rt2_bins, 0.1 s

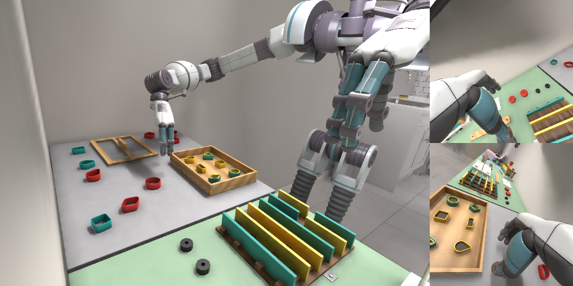R 596 -338 89, -1 -1 -100, 43 90 -1, 58, tips 21 19 153, 34 97 155, 9 97 155. L 598 279 332, 0 0 -100, -100 0 0, 119, tips 22 14 152, 30 -130 154, 6 -130 154. Base. Camera 991 404 416, -61 -72 -34, -78 63 7

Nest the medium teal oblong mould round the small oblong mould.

0 139 114 128 129 128 115 131 128 128 128 128 128 128 128 128 128 128 128 128 128 128 128 0 128 128 128 128 128 128 128 128 128 128 128 128
